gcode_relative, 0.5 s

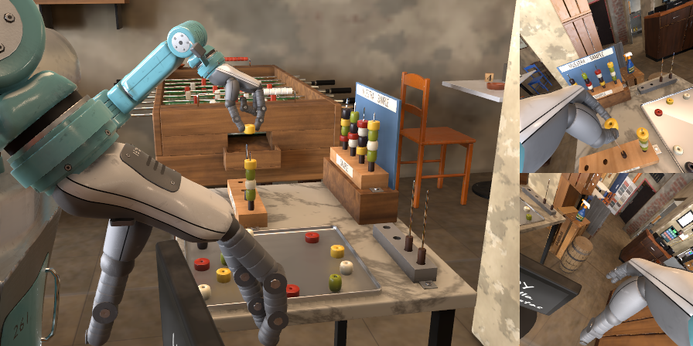R 430 -369 231, 0 0 -100, 100 0 0, 96, tips 15 -12 123, 21 106 124, 4 106 125. L 533 390 201, 9 -37 -93, -97 -24 0, 8, tips 15 -31 124, 15 -62 125, 7 -45 62. Base. Camera 456 -692 447, 9 95 -31, 100 -9 -1

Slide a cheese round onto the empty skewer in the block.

T2 G91 G1 X-4.0 Y16.5 Z-6.7 A0.0 B0.0 C0.0 S0.0
